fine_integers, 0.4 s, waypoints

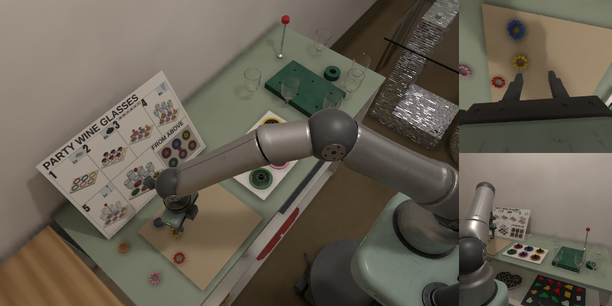R 557 389 57, -1 -1 -100, 26 -97 1, 46. Camera 232 568 976, 35 -40 -85, -76 -65 -1
55746,38921,5729,31082,4085,-100,4647

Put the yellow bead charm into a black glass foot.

56731,42389,5129,31101,4381,50,4647
